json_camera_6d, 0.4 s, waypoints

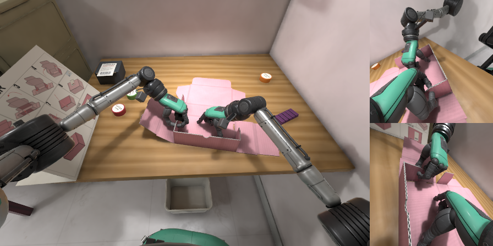R 98 29 648, -7 68 73, -67 -57 47, 79, tips 14 -18 120, 15 109 122, 6 44 74, -10 40 66, -21 39 60. L -27 17 628, 4 83 56, -99 -3 11, 0, tips 18 -36 106, 20 -50 107, 6 -45 63, -10 -43 56, -22 -42 51. Base. Head 8 45. Camera 528, -1 -64 -77
{"right": {"position": [0.098, 0.029, 0.648], "rotation": [-0.736, 0.457, -0.499, -0.673, -0.570, 0.471], "gripper": 0.079, "thumb": [0.014, -0.018, 0.120], "index": [0.015, 0.109, 0.122], "middle": [0.006, 0.044, 0.074], "ring": [-0.010, 0.040, 0.066], "little": [-0.021, 0.039, 0.060]}, "left": {"position": [-0.027, 0.017, 0.628], "rotation": [-0.113, 0.563, -0.819, -0.993, -0.032, 0.115], "gripper": 0.000, "thumb": [0.018, -0.036, 0.106], "index": [0.020, -0.050, 0.107], "middle": [0.006, -0.045, 0.063], "ring": [-0.010, -0.043, 0.056], "little": [-0.022, -0.042, 0.051]}, "base": [0.000, 0.000, 0.000], "head": [0.148, 0.788]}

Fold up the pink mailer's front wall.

{"right": {"position": [0.100, 0.039, 0.655], "rotation": [-0.734, 0.454, -0.505, -0.676, -0.560, 0.478], "gripper": 0.064, "thumb": [0.014, -0.016, 0.121], "index": [0.017, 0.107, 0.122], "middle": [0.006, 0.044, 0.074], "ring": [-0.010, 0.040, 0.066], "little": [-0.021, 0.039, 0.060]}, "left": {"position": [-0.028, 0.008, 0.617], "rotation": [-0.137, 0.565, -0.814, -0.990, -0.054, 0.130], "gripper": 0.000, "thumb": [0.019, -0.035, 0.106], "index": [0.019, -0.052, 0.107], "middle": [0.006, -0.045, 0.063], "ring": [-0.011, -0.043, 0.056], "little": [-0.022, -0.042, 0.051]}, "base": [0.000, 0.000, 0.000], "head": [0.146, 0.787]}
